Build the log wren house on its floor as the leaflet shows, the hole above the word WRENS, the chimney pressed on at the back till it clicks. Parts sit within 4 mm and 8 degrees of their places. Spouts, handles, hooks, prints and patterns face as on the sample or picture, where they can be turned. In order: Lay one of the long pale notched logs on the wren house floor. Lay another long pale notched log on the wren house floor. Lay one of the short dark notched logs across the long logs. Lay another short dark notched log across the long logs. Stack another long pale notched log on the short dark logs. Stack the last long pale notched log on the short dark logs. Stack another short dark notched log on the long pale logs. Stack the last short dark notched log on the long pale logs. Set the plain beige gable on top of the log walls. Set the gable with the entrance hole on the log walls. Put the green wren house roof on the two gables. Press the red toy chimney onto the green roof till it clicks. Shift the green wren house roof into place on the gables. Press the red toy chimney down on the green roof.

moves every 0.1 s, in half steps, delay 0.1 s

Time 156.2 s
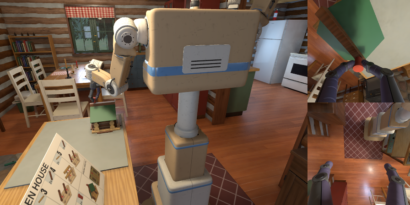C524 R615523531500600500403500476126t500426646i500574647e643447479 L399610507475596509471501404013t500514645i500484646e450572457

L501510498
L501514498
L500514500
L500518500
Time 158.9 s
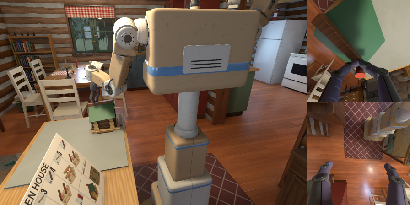C524 R615523531500600500403500476126t500426646i500574647e643447480 L399612507475596509471501404000t500506646i500496645e449572455

Lt500515500i500479501
Lt500517501i500478502
Lt500516501i500483502
Lt500508500
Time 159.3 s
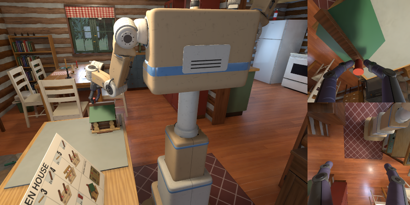C524 R615523531500600500403500476126t500426646i500574647e643447480 L399612508475596509470501404028t500522646i500477646e449572455

Li500497500
L501502498500498500500
L503500499500494500500
L506500502500488500500
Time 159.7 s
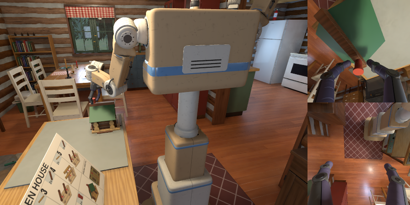C524 R615523531500600500403500476126t500426646i500574647e643447479 L399612508475597508472501404039t500528646i500473647e449572455

L516498505500478500500
L522498507499466502500
L527496510500458500500
L527494510500456500500
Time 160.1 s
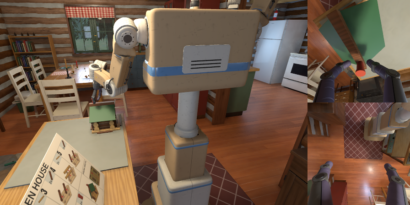C524 R615523531500600500403500476126t500426646i500574647e643447479 L402611509474596503489501401039t500528646i500473647e450572456

L526494512500458500500
L522496510498462499500
L516498505498472499500
L512500503500482500500
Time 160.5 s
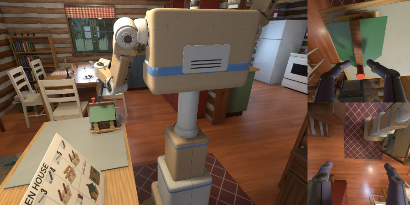C524 R615523531500600500403500476126t500426646i500574647e643447479 L408610511474596495520500402039t500528646i500473647e450571459

L506500499500490500500
hold
hold
hold
L501510498503502499500t500498500i500503500
